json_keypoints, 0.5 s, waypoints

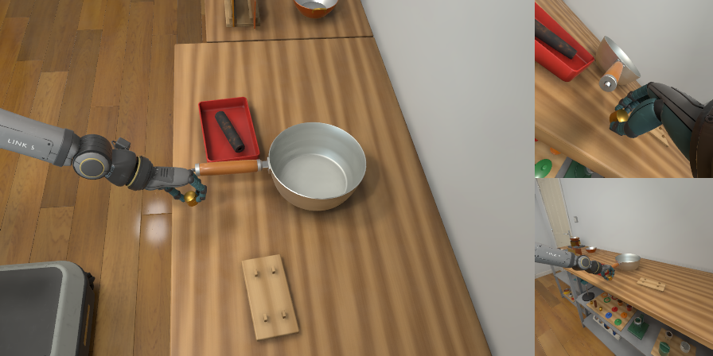R 664 -43 53, 30 -2 -95, 95 -8 30, 19, tips 13 22 105, 20 52 106, 5 55 105. Base. Camera 731 -594 868, 9 58 -81, 99 -11 4
{"arm": {"points": [628.2, -41.4, 167.7, 646.0, -41.9, 47.5, 682.8, -44.8, 59.2], "thumb": [12.7, 22.2, 104.6], "index": [20.3, 52.2, 105.7], "middle": [4.7, 54.9, 105.3]}, "base": [0.0, 0.0, 0.000]}

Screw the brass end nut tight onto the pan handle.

{"arm": {"points": [545.3, -16.6, 137.1, 633.7, -17.7, 55.1, 648.3, -18.4, 74.5], "thumb": [14.7, 39.1, 99.7], "index": [18.6, 43.0, 102.8], "middle": [4.5, 47.2, 102.5]}}
